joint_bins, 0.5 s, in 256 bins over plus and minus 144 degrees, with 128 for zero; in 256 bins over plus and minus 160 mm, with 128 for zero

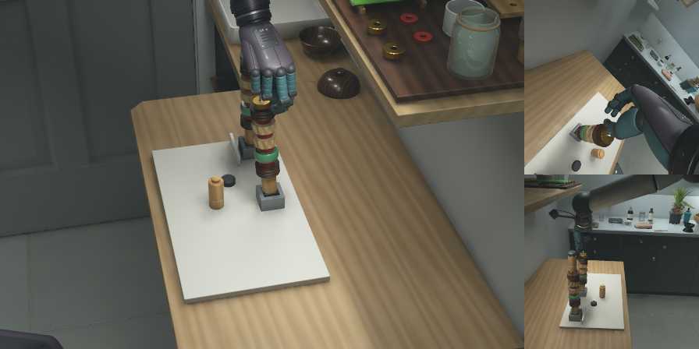R joints -45 51 -38 71 -9 55 82, 655 141 245, 1 0 -100, 56 -83 0, 10, tips 16 36 123, 24 61 126, 6 62 125, -10 40 66, -21 39 59. Torso joints 766. Base. Camera 816 -1091 1061, -12 78 -62, 99 15 1

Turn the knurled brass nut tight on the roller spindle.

130 129 129 125 129 129 126 112 127 125 128 128 128 128 128 128 128 128 128 128 128 128 128 128 128 128 128
